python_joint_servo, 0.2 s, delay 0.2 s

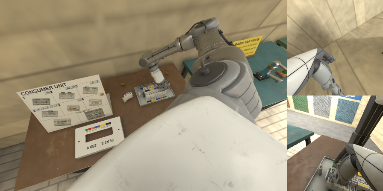R joints 43 71 -79 96 100 -90 -115, 370 -509 78, -19 -32 -93, -89 46 2, 24, tips 14 22 134, 17 76 135, 7 49 68, -11 47 60. L joints -25 54 74 123 -95 52 -87, 379 538 671, 84 -53 7, -54 -84 7, 104, tips 9 10 133, 25 -112 135, 6 -113 135, -11 -113 131. Torso joints 934. Base. Head -43 58. Camera 101 -47 758, 38 -36 -85, -69 -73 0
right.servo_j([0.758, 1.233, -1.385, 1.672, 1.740, -1.571, -2.004])
right.gripper.move(0.024)
right.move_thumb(0.014, 0.022, 0.134)
right.move_index(0.017, 0.076, 0.135)
right.move_middle(0.007, 0.049, 0.068)
right.move_ring(-0.011, 0.047, 0.060)
left.servo_j([-0.434, 0.934, 1.294, 2.152, -1.653, 0.913, -1.522])
left.gripper.move(0.104)
left.move_thumb(0.009, 0.010, 0.133)
left.move_index(0.025, -0.112, 0.135)
left.move_middle(0.006, -0.113, 0.135)
left.move_ring(-0.011, -0.113, 0.131)
torso.move(0.934)
base.move(0.000, 0.000, 0.000)
head.move(-0.756, 1.018)

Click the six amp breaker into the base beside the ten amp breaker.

right.servo_j([0.743, 1.207, -1.389, 1.638, 1.725, -1.558, -2.018])
right.gripper.move(0.009)
right.move_thumb(0.013, 0.052, 0.125)
right.move_index(0.021, 0.046, 0.125)
right.move_middle(0.007, 0.048, 0.068)
right.move_ring(-0.011, 0.046, 0.061)
left.servo_j([-0.433, 0.939, 1.293, 2.156, -1.659, 0.913, -1.513])
